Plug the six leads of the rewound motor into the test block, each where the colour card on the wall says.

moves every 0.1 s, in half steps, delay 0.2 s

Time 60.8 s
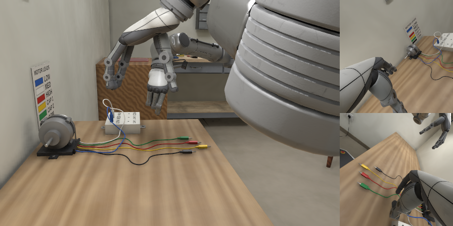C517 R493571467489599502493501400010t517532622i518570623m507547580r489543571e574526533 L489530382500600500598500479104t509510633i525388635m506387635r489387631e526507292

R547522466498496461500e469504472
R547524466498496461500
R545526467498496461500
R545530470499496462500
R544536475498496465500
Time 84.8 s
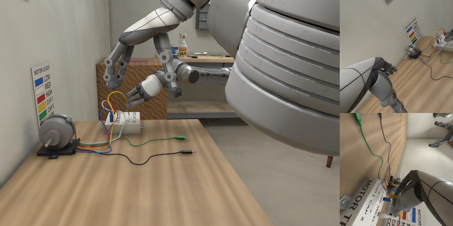C517 R465570481418557510485496401000t518539622i519562623m507549567r489547561e589547536 L489530382500600500598500479104t509510633i525388635m506387635r489387631e526507292

R502512496501500504500t500504498
Rt500502499i501497499m500500501
Rt499502499m500499503r500499502
Rt499503499
R503502501t499503499m500499503r500499502
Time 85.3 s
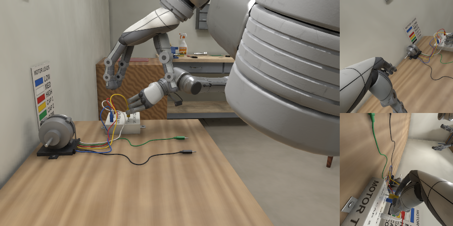C517 R466574480414549512484496401001t518538622i519562624m507549568r489547561e592555534 L489530382500600500598500479104t509510633i525388635m506387635r489387631e526507292

R501506502
R501510502
R502508499
R502508499
R502504499t500503499m500500501r500500501
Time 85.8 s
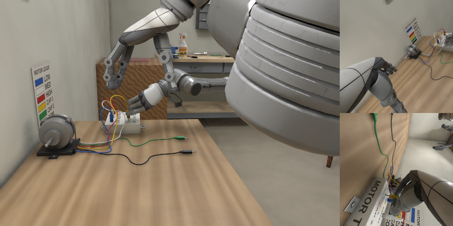C517 R465576481413549512484496401000t518538622i519562624m507547571r489545563e592555534 L489530382500600500598500479104t509510633i525388635m506387635r489387631e526507292

Rt500504499i500496498
Rt500503499
Rt500505499m500500499r500500499
R502496499t500506499i501495498m500501498r500500498
R501490497500498500500t500506498i501494497m500501497r500501498
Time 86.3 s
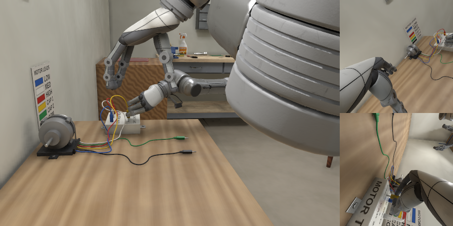C517 R466576481414549512484496401000t518538622i519562623m507547572r489545564e592556533 L489530382500600500598500479104t509510633i525388635m506387635r489387631e526507292

R501488497t500505499i501495498r500501498
R502490499t500502499i501497499
Rt499502499m500500501r500499501
Rt499503499m500499502r500499502
Rt500503499
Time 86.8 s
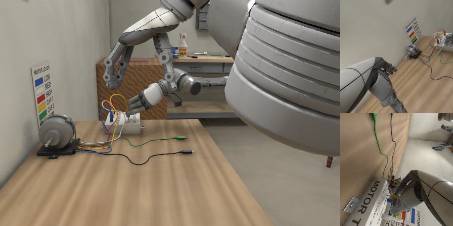C517 R465575480414549511485496401001t518538622i519562624m507548569r489546561e592554534 L489530382500600500598500479104t509510633i525388635m506387635r489387631e526507292

hold
R503498498
R502500496
R502504496
R502508499
R503510501
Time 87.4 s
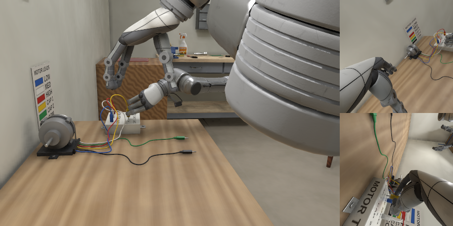C517 R466575480413549511485496401000t518538622i519562624m507547571r489545563e592554534 L489530382500600500598500479104t509510633i525388635m506387635r489387631e526507292

R503508501
hold
Rt500503499m500500501r500500501
Rt500504499i500496498
Rt500505499i500495498m500500499r500500499
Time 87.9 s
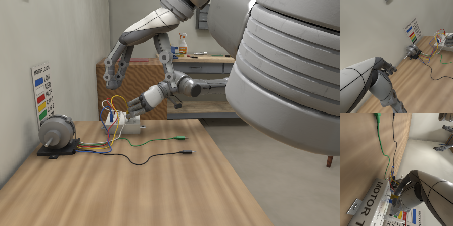C517 R466577480413549511485495401000t518538622i519562624m507547571r489545563e592555533 L489530382500600500598500479104t509510633i525388635m506387635r489387631e526507292

Rt500506498i501494497m500501498
Rt501514495i503486493m500500499r500500499
Rt502524489i505478486
R500504500t503529485i506473481m500500499r500500499
R500508500t503528486r500501499
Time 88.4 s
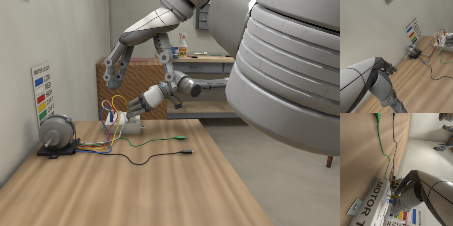C517 R466577480413549511485496401000t518539622i520561623m507548570r489545562e592555533 L489530382500600500598500479104t509510633i525388635m506387635r489387631e526507292

R502512499t503527487i506475483m500501498r500501498
R502516499t503529486i506473482
R500516500t503529486
R502518499t503529486m500500499
R500522500t503529485i506474482
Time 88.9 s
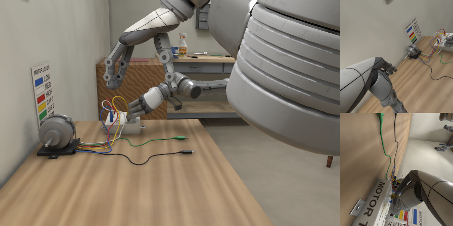C517 R465579480413549511485496401000t518540621i519561623m507548568r489546561e592556533 L489530382500600500598500479104t509510633i525388635m506387635r489387631e526507292

R500526500t503529485
Rt503529485
R502518499t503529486
Rt503529486
Rt503529486
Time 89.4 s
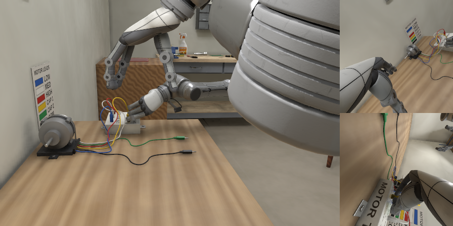C517 R465580480413548511485495401000t518540621i519560622m507548568r489546560e592557533 L489530382500600500598500479104t509510633i525388635m506387635r489387631e525507292

Rt503529486
R502514499t503529486
R502506499t503529486
R502500499t503529486
R502494499t503529485
R502492499t503529485
Rt503529486
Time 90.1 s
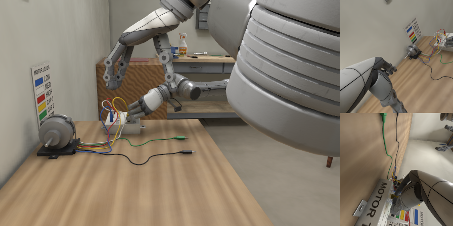C517 R465580480414549511485496401000t518540621i519560622m507548568r489546560e592556533 L489530382500600500598500479104t509510633i525388635m506387635r489387631e525507292

Rt503524490i505479487r500501499
Rt503524489i505478486
Rt503528486i506474483
R502498499t503529485i506474482
R502502499t503527487i505476484
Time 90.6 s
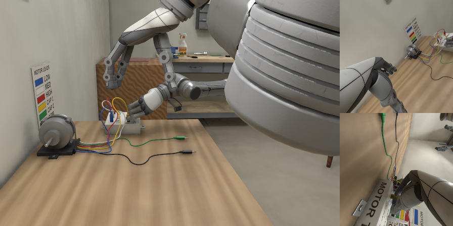C517 R465580480414549511485496401000t518540622i519560623m507548568r489547559e592556533 L489530382500600500598500479104t509510633i525388635m506387635r489387631e526507292

R502504499t501512495i502488494
R502506499t500499500i500499500
Ri500501500
hold
Rt500501500i500501500
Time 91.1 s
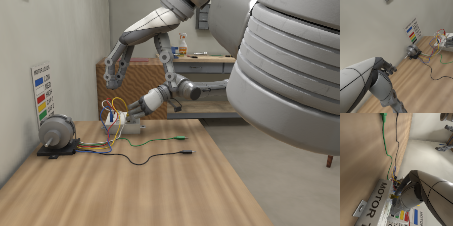C517 R465580480413549511485495401001t518538622i519561623m507548568r489547559e592556533 L489529382500600500598500479104t509510633i525388635m506387635r489387631e526507292

Rt500499500i500501500
Rt499494500i499506500m500499502r500499502
Rt499493500i499507500m500499506r500498505
R503498498t499495500m500498508r500499506
R517484496t500499500i500502500m500499508r500499506
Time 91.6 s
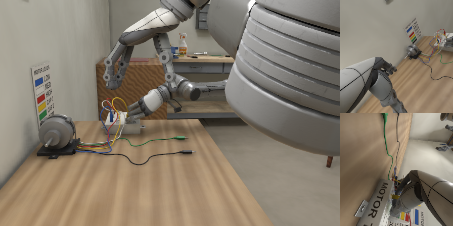C517 R465581480413549511485496401006t517534622i518566623m507548569r489547561e592557533 L489530382500600500598500479104t509510633i525388635m506387635r489387631e526507292

R534466494m499500506r500499505
R546456493499500491500r500498505
R550456488497498478500m500501502
R543464485498496468500r500499502e487442523
R534476487499496462500m500500501e475438517
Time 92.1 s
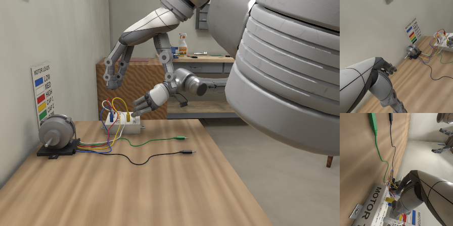C517 R472575479416553511485496401010t517532622i518570623m506547579r489544570e596555535 L489530382500600500598500479104t509510633i525388635m506387635r489387631e526507292

R529482485498496461500
R529482485498496461500
R529482485498496458500
R527484487498496458500
R527488487497496459500
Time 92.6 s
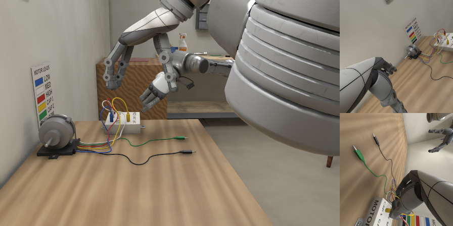C517 R482571475437577507487498401010t517532622i518570623m507547580r489543571e591541540 L489530382500600500598500479104t509510633i525388635m506387635r489387631e526507292

R527492487498496461500
R526494485498496461500
R524498486498496461500
R524504486498496461500
R523508484499496460500
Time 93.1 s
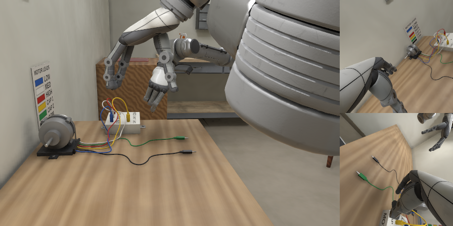C517 R490569472468595503490500400010t517532622i518570623m507547580r489543571e582531538 L489530382500600500598500479104t509510633i525388635m506387635r489387631e526507292

R523510484499496460500
R523514484498496461500
R522518485498498461500
R522522485498498461500
R522524485498496461500
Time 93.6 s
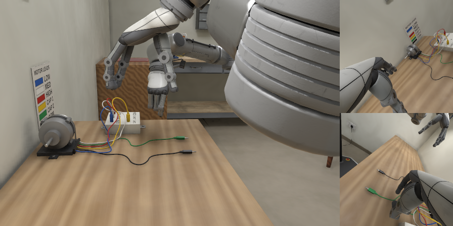C517 R496572468500600501494501400010t517532622i518570623m507547580r489543571e572528531 L489530382500600500598500479104t509510633i525388635m506387635r489387631e526507292

R522524485498496461500
R524526486499496462500
R527532487500496464500
R528538491500498471500
R527542497500498478500e491522480
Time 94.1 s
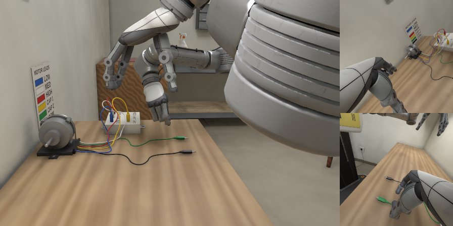C517 R503579464535594499497500400010t517532622i518570623m507547580r489543571e564531523 L489530382500600500598500479104t509510633i525388635m506387635r489387631e526507292

R522532500499500488500e492514488
R510514501499500496500
hold
R502496499
hold
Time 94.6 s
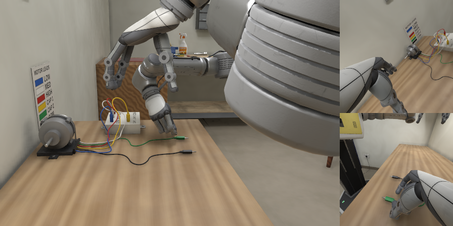C517 R509587463550587499498500400010t517532622i518570623m507547580r489543571e562535519 L489530382500600500598500479104t509510633i525388635m506387635r489387631e526507292

R510508501500502500500
R521520503500504500500
R523528502501506502500
R516528502
R507520500
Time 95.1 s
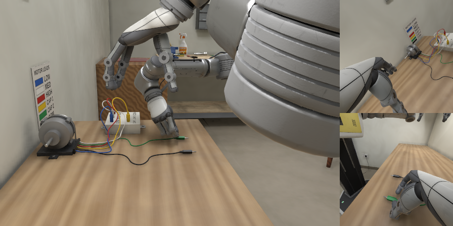C517 R511590463550587498497500400010t517532622i518570623m507547580r489543571e563536520 L489530382500600500598500479104t509510633i525388635m506387635r489387631e526507291

hold
hold
Rt500503500i500497499m500500499r500500499
Rt500506499i500494498m500500496r500500497
Rt501507499i501493498
Rt500506499m500500497r500500497
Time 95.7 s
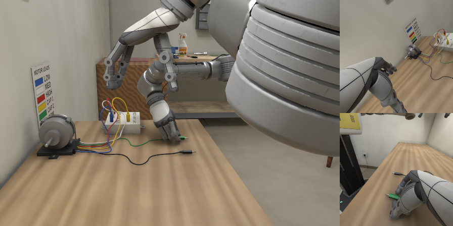C517 R512593463549587498495500400010t517532621i518569623m507547580r489543571e565538521 L489530382500600500598500479104t509510633i525388635m506387635r489387631e526507292

Rt500505499i501496499m500500497r500500497
R503500501t500504500m500500497r500500497
Rt500501501i500499501m500500497r500501497
Rt499500501m500500497r500501497
Rm500501498
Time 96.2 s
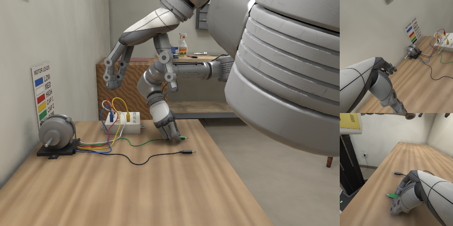C517 R512593463549587498495500400000t518539620i519563621m507547574r489543566e565539521 L489530382500600500598500479104t509510633i525388635m506387635r489387631e526507292

Rt500501500i500497499m500501498r500501498
Rt500502500m500501498
Rt500503499i501496498m500501498r500501498
Rt500504499i501496498r500501499
Rt500504499r500501499
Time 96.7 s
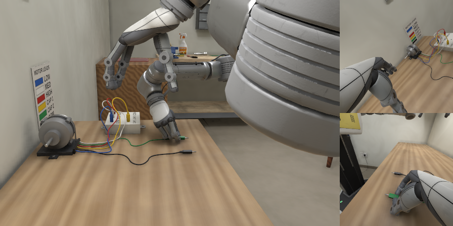C517 R512593463549587498495500400000t518539621i519563622m507548570r489545562e565539521 L489530382500600500598500479104t509510633i525388635m506387635r489387631e526507292

Rt500502499i500497499
Rt500501500i500499500
Rt500499500i500501500r500499501
hold
Rt500498500i500501500
